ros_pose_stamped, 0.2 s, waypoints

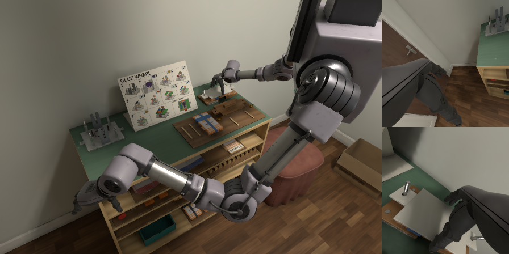R 414 -640 57, -2 1 -100, 73 -68 -2, 96, tips 15 -11 123, 26 104 125, 5 104 125, -16 104 122, -38 96 106. L 592 425 257, 0 0 -100, -100 0 0, 96, tips 15 12 123, 26 -105 124, 5 -106 125, -16 -106 122, -40 -102 103. Base. Camera 216 776 954, 19 -73 -65, -96 -26 1
right_pose: {position: {x: 0.4139, y: -0.6403, z: 0.0574}, orientation: {x: -0.917, y: -0.399, z: 0.006, w: 0.006}}
right_gripper: {position: 0.0960}
right_thumb: {thumb_x: 0.0147, thumb_y: -0.0112, thumb_z: 0.1232}
right_index: {index_x: 0.0257, index_y: 0.1036, index_z: 0.1250}
right_middle: {middle_x: 0.0050, middle_y: 0.1039, middle_z: 0.1254}
right_ring: {ring_x: -0.0159, ring_y: 0.1039, ring_z: 0.1219}
right_little: {little_x: -0.0384, little_y: 0.0961, little_z: 0.1063}
left_pose: {position: {x: 0.5924, y: 0.4249, z: 0.2568}, orientation: {x: -0.707, y: 0.707, z: 0.000, w: 0.000}}
left_gripper: {position: 0.0960}
left_thumb: {thumb_x: 0.0150, thumb_y: 0.0120, thumb_z: 0.1231}
left_index: {index_x: 0.0259, index_y: -0.1054, index_z: 0.1244}
left_middle: {middle_x: 0.0050, middle_y: -0.1062, middle_z: 0.1253}
left_ring: {ring_x: -0.0161, ring_y: -0.1063, ring_z: 0.1217}
left_little: {little_x: -0.0397, little_y: -0.1020, little_z: 0.1032}
base: {forward: 0.0000, left: 0.0000, turn_left: 0.000}

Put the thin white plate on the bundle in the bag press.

right_pose: {position: {x: 0.4026, y: -0.6265, z: 0.0771}, orientation: {x: -0.925, y: -0.379, z: 0.006, w: 0.006}}
right_gripper: {position: 0.0957}
right_thumb: {thumb_x: 0.0147, thumb_y: -0.0127, thumb_z: 0.1228}
right_index: {index_x: 0.0257, index_y: 0.1038, index_z: 0.1253}
right_middle: {middle_x: 0.0050, middle_y: 0.1059, middle_z: 0.1254}
right_ring: {ring_x: -0.0158, ring_y: 0.1055, ring_z: 0.1219}
right_little: {little_x: -0.0394, little_y: 0.1005, little_z: 0.1038}
left_pose: {position: {x: 0.5924, y: 0.4245, z: 0.2567}, orientation: {x: -0.707, y: 0.707, z: 0.000, w: 0.000}}
